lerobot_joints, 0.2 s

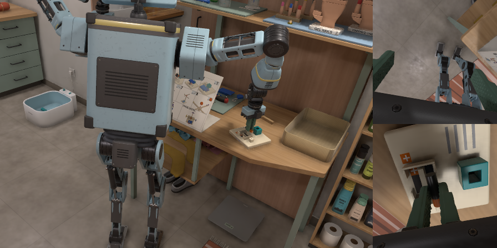R joints 46 121 -94 127 -104 28 -22, 95 -554 68, 0 -1 -100, 58 -82 1, 13. L joints -13 135 39 119 -54 74 -130, 379 261 358, 0 0 -100, 0 -100 0, 110. Torso joints 485. Base. Camera -1281 -305 900, 85 4 -53, 10 -99 8
{"right_j1.pos": 46.0, "right_j2.pos": 120.9, "right_j3.pos": -94.2, "right_j4.pos": 126.7, "right_j5.pos": -104.5, "right_j6.pos": 28.4, "right_j7.pos": -21.6, "right_grip.pos": 12, "left_j1.pos": -12.6, "left_j2.pos": 135.0, "left_j3.pos": 38.7, "left_j4.pos": 119.3, "left_j5.pos": -54.3, "left_j6.pos": 73.6, "left_j7.pos": -130.4, "left_grip.pos": 100, "t1.pos": 485.1, "forward.pos": 0.0, "left.pos": 0.0, "turn_left.pos": 0.0}

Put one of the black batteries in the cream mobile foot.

{"right_j1.pos": 46.2, "right_j2.pos": 120.5, "right_j3.pos": -94.2, "right_j4.pos": 126.9, "right_j5.pos": -105.8, "right_j6.pos": 29.2, "right_j7.pos": -19.9, "right_grip.pos": 9, "left_j1.pos": -12.6, "left_j2.pos": 135.0, "left_j3.pos": 38.7, "left_j4.pos": 119.3, "left_j5.pos": -54.3, "left_j6.pos": 73.6, "left_j7.pos": -130.4, "left_grip.pos": 100, "t1.pos": 485.1, "forward.pos": 0.1, "left.pos": 0.0, "turn_left.pos": 0.0}
